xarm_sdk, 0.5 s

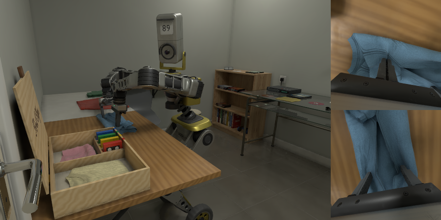R 371 -188 17, 0 22 -98, 100 -1 0, 79. L 387 -7 25, 11 -1 -99, -1 -100 1, 3. Base. Camera 738 1091 423, -49 -83 -27, -86 51 1
right.set_servo_cartesian([371.4, -188.1, 17.4, 180.0, -12.6, 89.6])
right.set_gripper_position(611)
left.set_servo_cartesian([387.4, -7.4, 24.5, 179.6, -6.3, -0.3])
left.set_gripper_position(22)
base.move(0.0, 0.0, 0.0)

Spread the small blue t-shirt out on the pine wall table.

right.set_servo_cartesian([370.4, -188.9, 12.5, 180.3, -12.5, 89.5])
right.set_gripper_position(617)
left.set_servo_cartesian([407.0, -8.1, 46.1, 179.7, -6.3, -0.3])
left.set_gripper_position(0)
